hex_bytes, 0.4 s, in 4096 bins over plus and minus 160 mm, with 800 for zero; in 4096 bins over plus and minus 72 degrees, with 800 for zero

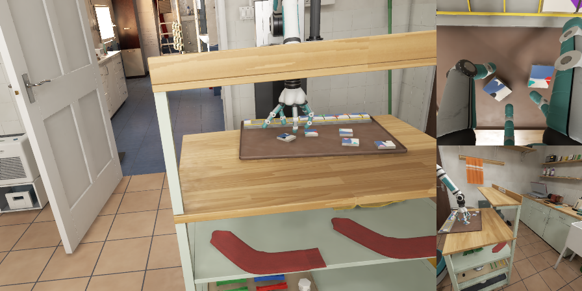R 255 445 1232, 0 100 0, 53 0 -85, 85, tips 0 -51 147, 112 -37 129, 30 41 147, -30 41 147, -113 -36 129. Base. Camera 496, -3 38 92, 100 9 0

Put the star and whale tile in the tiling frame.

63385A87D80680372D758800800800800800800800800800800800800800800800800800800
